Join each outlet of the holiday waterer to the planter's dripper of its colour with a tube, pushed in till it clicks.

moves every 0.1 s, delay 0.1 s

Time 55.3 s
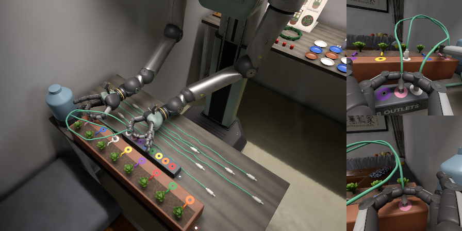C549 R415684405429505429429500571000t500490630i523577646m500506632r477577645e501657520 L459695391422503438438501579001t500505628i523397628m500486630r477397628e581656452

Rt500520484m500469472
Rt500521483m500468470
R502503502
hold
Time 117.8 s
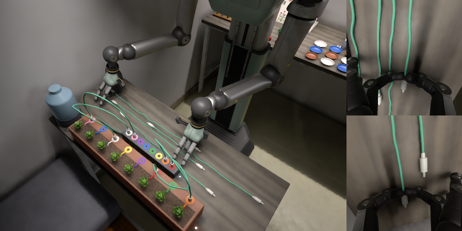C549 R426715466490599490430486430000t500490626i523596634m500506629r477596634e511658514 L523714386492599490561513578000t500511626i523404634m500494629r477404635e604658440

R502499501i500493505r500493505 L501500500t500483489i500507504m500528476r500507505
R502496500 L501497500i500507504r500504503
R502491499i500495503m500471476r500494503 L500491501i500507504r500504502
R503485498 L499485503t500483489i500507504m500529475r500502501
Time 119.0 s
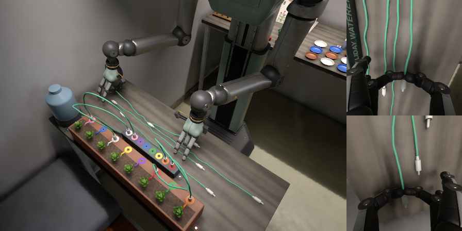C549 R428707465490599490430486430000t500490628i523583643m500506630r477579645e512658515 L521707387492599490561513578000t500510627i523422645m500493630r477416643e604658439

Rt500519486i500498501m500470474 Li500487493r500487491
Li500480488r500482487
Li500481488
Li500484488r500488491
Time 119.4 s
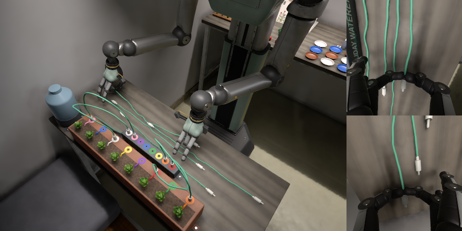C549 R428707465490599490430486430000t500490628i523582644m500506630r477579645e512658515 L521707387492599490561513578000t500510627i523408638m500493630r477404635e604658439

hold
hold
hold
hold
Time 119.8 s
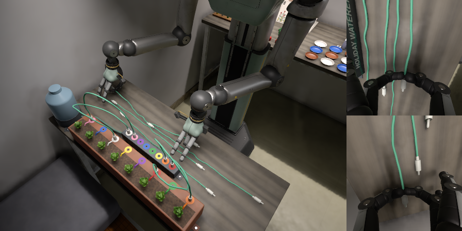C549 R428707465490599490430486430000t500490628i523581644m500506631r477579645e512658515 L521707387492599490561513578000t500510627i523397628m500493630r477396628e604658439

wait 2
Ri500513492m500470473r500513493
Ri500518488r500520488
Ri500517488r500519487
Ri500513489r500515488
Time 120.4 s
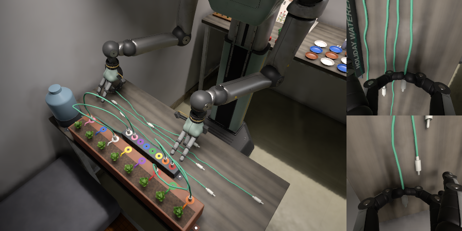C549 R428707465490599490430486430000t500490628i523594636m500506631r477592637e512658515 L521707387492599490561513578000t500510627i523396628m500493630r477396628e604658439

hold
hold
hold
hold
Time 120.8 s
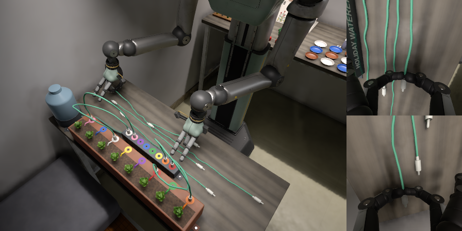C549 R428707465490599490430486430000t500490628i523603629m500506631r477602629e512658515 L521707387492599490561513578000t500510627i523396628m500493630r477396628e604658439

hold
R502495500499500501500 L501495500499499502500
R502489499498501503500 L500490500497498504500
R503481498497503506500 L500481500495496507500
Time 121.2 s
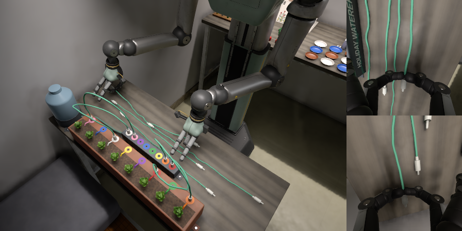C549 R428706465489599489430485430000t500490628i523603628m500506631r477603628e512658515 L521706387490599488560515579000t500510627i523396628m500493630r477396628e604658439

R505473498496505509500 L499473500493494509500
R506466498494506512500 L499467500491493511500
R505463496493507513500 L498464500490493513500
R505463494492507512500 L498463500490492515500
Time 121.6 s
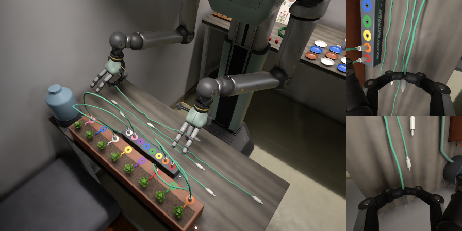C549 R429692463472594483428467439000t500490628i523603628m500506631r477603628e517659524 L520692387476593473547535581000t500510627i523396628m500493630r477396628e615658435

R504466493491508511500 L498466500491493515500
R504470491489509509500 L500469500493494514500
R503473488487510507500 L502472500494495515500
R503477486486510505500 L503476500495496515500
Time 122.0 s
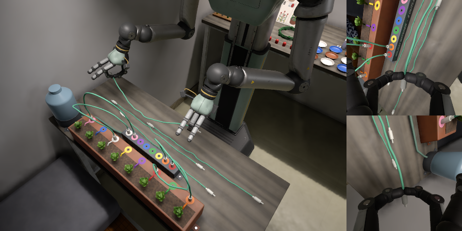C549 R430679459456586474427449455000t500490628i523603628m500506631r477603628e517659532 L519678386460582460530553579000t500510627i523396628m500493630r477396628e628655425

R502478486485511504500 L504478501496497515500
R502479485485511504500 L503478501496498515500
R502479485485511505500 L503478501496497514500e521488483
R503480486485511504500 L502478501496497514500e518487479
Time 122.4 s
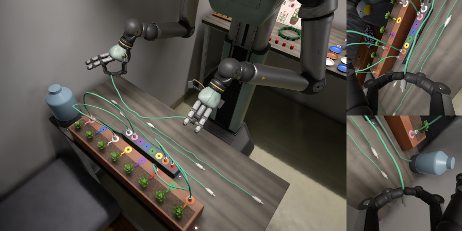C549 R431670452447577465425438477000t500490628i523603628m500506631r477603628e517658534 L520670386446571454515562577000t500510627i523396628m500493630r477396628e636652423

R504481486484511504500 L502479500496496515500e515490488
R507483487484510503500 L501483498498495515500e510497500
R511485491484510502500e487497506 L499485496499494515500e506501506
R516487494484511500500e495499501 L496487494501492516500e502504509
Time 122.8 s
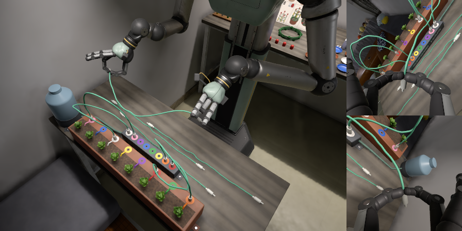C549 R432662446437565457426432505000t500490628i523603628m500506631r477603628e509656542 L520661385436556447496566575000t500510627i523396628m500493630r477396628e642648417

R518489496484510499500 L494489492502491517500
R519490496484510499500 L494490491503491516500
R520490496484511499500e522505492 L493490491503491516500
R519491495484509499500e521503496 L491492490503491517500
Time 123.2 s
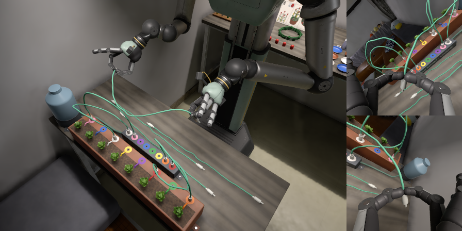C549 R441657444430554453429439536000t500490628i523603628m500506631r477603628e514657541 L517656380431540439468558574000t500510627i523396628m500493630r477396628e641651423

R516493492483508499500e519501502 L489495488503491517500
R513496487482505500500e511499509 L486498487503493517500
R510500483481502501500 L483501484503494518500
R507503479481499501500 L480505481503495518500
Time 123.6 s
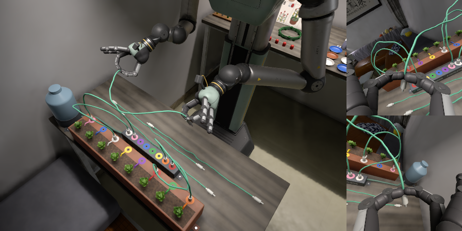C549 R447655438426541446433452556000t500490628i523603628m500506631r477603628e520657544 L511655374430524433446543572000t500510627i523396628m500493630r477396628e635653426

R506504477481498501500 L478506480504495519500
R506505475481497500500 L476507480504496518500
R507506474481496499500 L475508481504496517500
R509508470483495497500 L470510483505497515500e466504501
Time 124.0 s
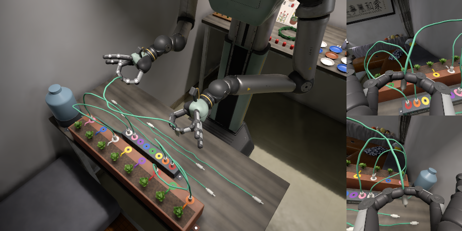C549 R449657428428526436431467564000t500490628i523603628m500506631r477603628e518656547 L502657366430511429433525570000t500510627i523396628m500493630r477396628e628655427

R512511466485493494500 L465512486505498512500e461502499
R513514461488491492500 L460515488506500509500
R514518459490490491500 L457519490506501507500
R514522462492491491500 L460523492506501506500
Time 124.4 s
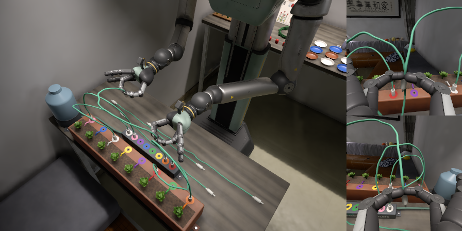C549 R455663410439518423421490560000t500490628i523603628m500506631r477603628e515657540 L483665358430505428429506570000t500510627i523396628m500493630r477396628e606656428

R512526468494493493500 L467525495504500504500
R509526477496496496500 L477526498503500502500
R505522487 L488523499
R504515494 L496516500
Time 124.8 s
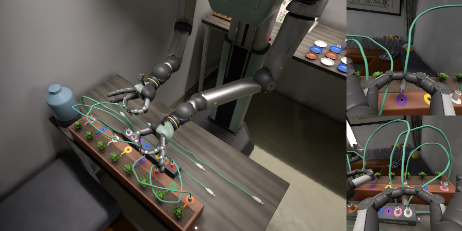C549 R459675399445517418417499555000t500490628i523603628m500506631r477603628e515658533 L472676357430505429429500570000t500510627i523396628m500493630r477396628e593654429

R502508499500499500500 L500507500
L501502500
hold
hold
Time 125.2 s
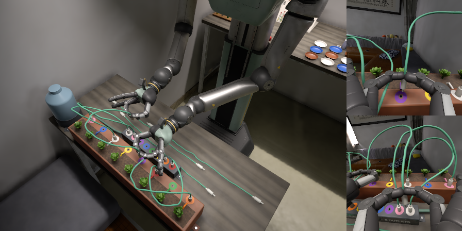C549 R459677399446517418416500555000t500490628i523603628m500506631r477603628e515658532 L471678356430505429429500570000t500510627i523396628m500493630r477396628e592654429

hold
hold
hold
hold
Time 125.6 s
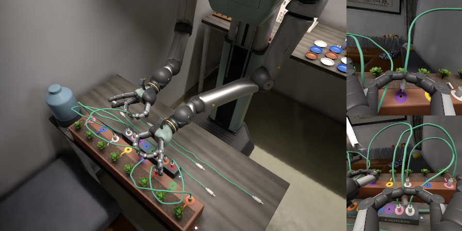C549 R459677399446517418416500555000t500490628i523603628m500506631r477603628e515658532 L471678356430505429429500570000t500510627i523396628m500493630r477396628e592654429

L503504501
L505508502499500499500
L504508501
L501506500
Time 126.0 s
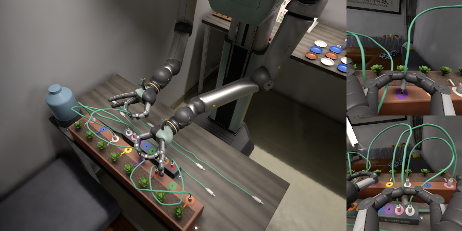C549 R459677399446517418416500555000t500490628i523603628m500506631r477603628e515658532 L473681357430505429429501570000t500510627i523396628m500493630r477396628e592654430

L499505499
L498505499
L500505499
L501504500
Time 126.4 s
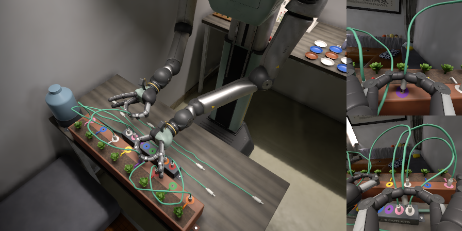C549 R459677399446517418416500555000t500490628i523603628m500506631r477603628e515658532 L472683356430505429429501570000t500510627i523396628m500493630r477396628e590653430

L504503501
R501500500 L507503502
L506504502e505501497
R501499500 Le503500496
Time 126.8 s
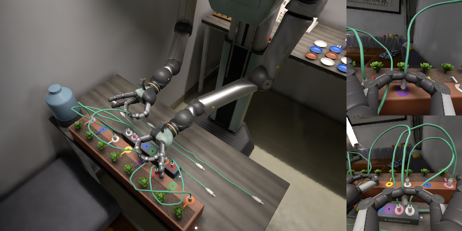C549 R459677399446517418416500555000t500490628i523603628m500506631r477603628e515658532 L472683356430505429429501570000t500510628i523396628m500494631r477396628e591654429

L504503501
hold
hold
hold
L506507502503500498500
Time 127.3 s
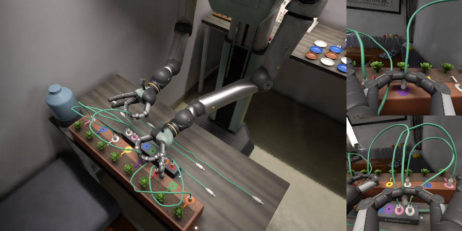C549 R459677399446517418416500555000t500490628i523603628m500506631r477603628e515659532 L472683356430505429429501570000t500510628i523396628m500494631r477396628e591654429

L508511503505500495500
L508515503506500494500
L507516502506500494500
L508520503505500495500t500485490
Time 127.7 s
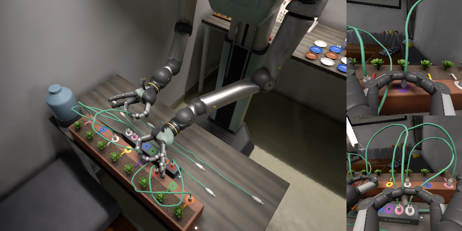C549 R459677399446517418416500555000t500490628i523603628m500506631r477603628e515659532 L473685357430513430429500570000t500510628i523396628m500494631r477396628e593654428

L509523503503500496500
L509522503502500496500
L508519503502500497500
hold
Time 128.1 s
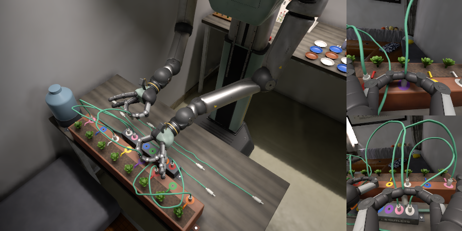C549 R459677399446517418416500555000t500490628i523603628m500506631r477603628e515659532 L473686357430516430429501571000t500511629i523396628m500494631r477396628e593654428

L508518503
L507512503
L506506502
L506504502
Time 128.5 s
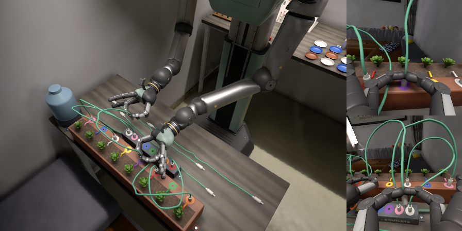C549 R459677399446517418416500555000t500490628i523603628m500506631r477603628e515659532 L473686357430517430429500571000t500511629i523396628m500494631r477396628e593654428

hold
hold
L504503503t500499500i500501501m500516487r500501501
L503502503t500502500m500493499
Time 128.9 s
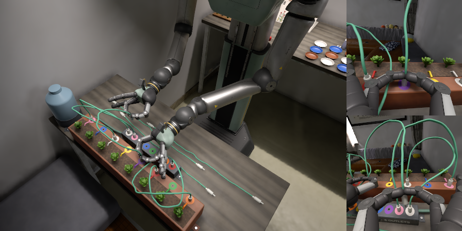C549 R459677399446517418416500555000t500490628i523603628m500506631r477603628e515659532 L473686357431518430429501571000t500511629i523396628m500495632r477396628e594654428

L502501503t500506500m500487498
L501499502t500508500m500484498r500501501
R500499500 L501499502t500508500m500489500
R500499499500501499500 L503498503t500504500m500497501
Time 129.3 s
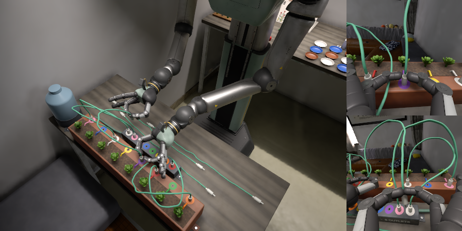C549 R459677398446517418416500555000t500490628i523603628m500506631r477603628e515659532 L474686357431519430429501571016t500517629i523397629m500483630r477398629e594654429

R499499497501501499500e496499495 L506495506t500501500m500502501
R499499495502501499500 L509490508t500499500
R498499494502501499500 L509480510r500500499
R497499492502501498500 L510471510
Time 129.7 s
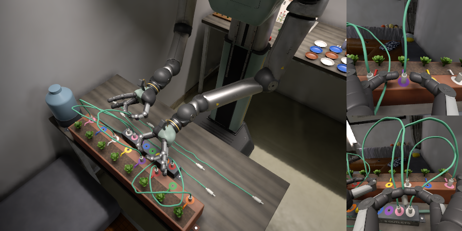C549 R458677397445520419417500556000t500490628i523603628m500506631r477603628e514659529 L476683360431519430429501571019t500519629i523397629m500483630r477398630e598655430

R497499491503501498500 L514465512500500499500r500499499e517503499
R498498489503501498500 L517464513500500496500r500496496e518502498
R499499489503502498500 L519475509500499491500r500496496e513501498
R500500490503503498500 L519487504500499486500
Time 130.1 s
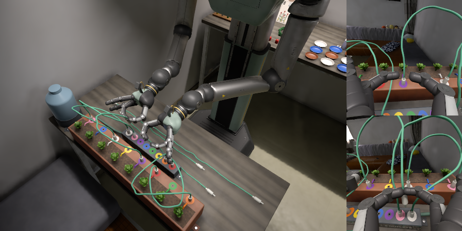C549 R457677392444525421418500557000t500490628i523603628m500506631r477603628e514659523 L482669365432522430429504571018t500519629i523397629m500483630r477400631e606657430

R502500490503503499500 L519495502500499483500r500496497
R504500490503503500500 L520497501500499481500
R506500492502504501500 L520498501500499480500
R508501495501504502500 L520498500500499480500r500499499
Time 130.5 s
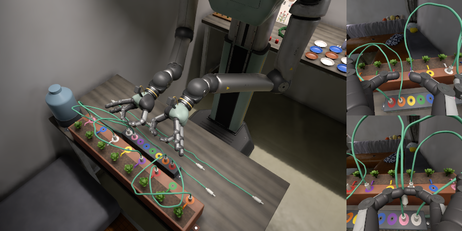C549 R457677388441528424421498561000t500490628i523603628m500506631r477603628e517659516 L490667365441540430432522570018t500519629i523397629m500483630r477397629e607656428

R511501498501504503500 L520499499500499481500
R512501500500504503500 L521500499501499481500
R513503502498503504500 L524503495502502481500e496494481
R513503504497503505500 L528507490503504481500e507494478
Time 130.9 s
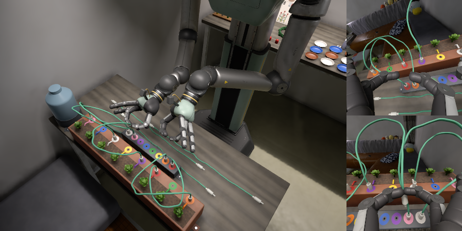C549 R462678387436526428425495565000t500490628i523603628m500506631r477603628e522658514 L500667365455555430440540570018t500519629i523397629m500483630r477397629e604654423

R513503504497502505500 L532510485504506482500e515495481
R512504502496502504500 L534512483505507483500e520497487
R508505502495501503500 L535513483505508483500
R506504501495500503500 L534512483505508483500
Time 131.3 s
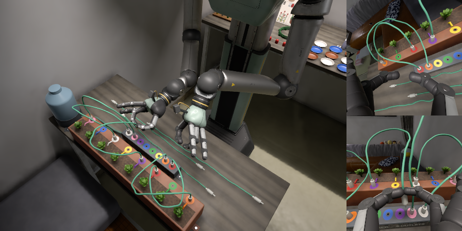C549 R467680388432518429427494568000t500490628i523603628m500506631r477603628e525659514 L514673358465570438460548578018t500519629i523397629m500483630r477397629e613653417

R504505501495499503500 L534512483505507483500
R503506500495499503500 L534512483505507483500
R502506499495499502500 L533513484505508483500
R501506497495499501500 L534513483505509483500
